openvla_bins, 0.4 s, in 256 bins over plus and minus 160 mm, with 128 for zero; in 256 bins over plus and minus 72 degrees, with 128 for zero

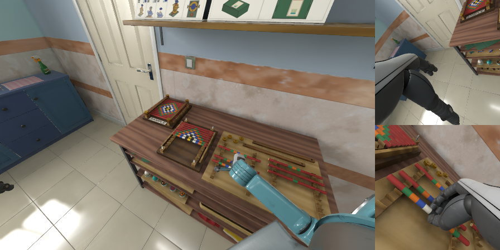R 235 217 652, 6 67 74, 46 -68 58, 8, tips 15 35 124, 23 57 125, 6 57 125. L -430 191 279, 0 76 65, 37 61 -70, 96, tips 15 12 123, 21 -106 124, 4 -106 125. Base. Head -22 41. Camera 1432, 0 -76 -65

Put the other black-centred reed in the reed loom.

111 87 108 133 130 126 0 128 126 130 128 129 129 128 129 130 128 128 128 128 128 128 255 128 128 128 128 128 128 128 128 128 128 128 128 128 128
